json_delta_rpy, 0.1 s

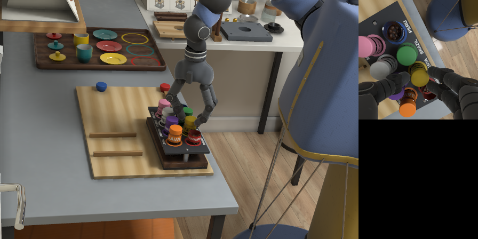R 517 209 127, -7 3 -100, -93 36 7, 31, tips 0 -27 175, 15 26 177, -15 27 178. Base. Camera 727 1701 960, -10 -86 -49, -99 4 13

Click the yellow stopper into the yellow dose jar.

{"arm": {"position": {"x": 5.2, "y": -6.2, "z": 9.9}, "rotation": {"roll": 0.0, "pitch": 0.0, "yaw": 0.3}, "grip": 0.26, "thumb": {"thumb_x": 0.0, "thumb_y": -0.9, "thumb_z": 0.5}}}
